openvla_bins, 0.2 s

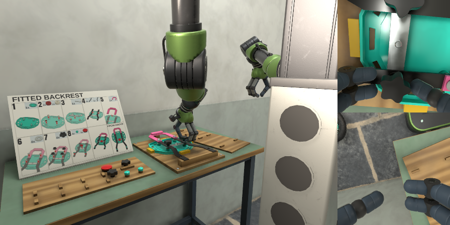R 429 -74 1027, 0 98 20, -90 9 -43, 23, tips 0 -20 129, 12 20 131, -12 20 131. L 72 127 972, 1 98 18, -56 -15 81, 37, tips 0 28 129, 12 -28 130, -12 -26 130. Base. Camera 355, 0 -98 -19

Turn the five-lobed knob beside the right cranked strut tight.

128 128 128 128 128 128 47 128 128 128 128 128 128 128 128 128 128 128 128 127 43 111 75 128 128 129 128 129 128 128 128 128 128 128 128
